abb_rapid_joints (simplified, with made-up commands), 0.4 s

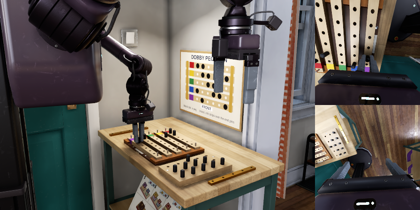R joints -41 134 58 123 -77 30 161, 399 -192 1131, 0 0 -100, 0 -100 0, 110. L joints 90 77 -124 127 -61 -20 -121, 300 300 863, 0 0 -100, -97 -25 0, 12. Torso joints 788. Base. Camera 69 -727 1252, 28 93 -24, 96 -29 -1
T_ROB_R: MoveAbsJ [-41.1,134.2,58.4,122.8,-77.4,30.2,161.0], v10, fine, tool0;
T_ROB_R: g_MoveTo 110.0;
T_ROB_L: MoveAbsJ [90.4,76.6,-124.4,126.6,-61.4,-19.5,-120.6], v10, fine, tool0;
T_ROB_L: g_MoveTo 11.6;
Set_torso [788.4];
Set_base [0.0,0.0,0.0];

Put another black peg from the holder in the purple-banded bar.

T_ROB_R: MoveAbsJ [-41.1,134.2,58.4,122.7,-77.4,30.2,161.0], v10, fine, tool0;
T_ROB_L: MoveAbsJ [89.8,76.3,-124.5,126.3,-60.8,-19.8,-120.7], v10, fine, tool0;
T_ROB_L: g_MoveTo 22.6;
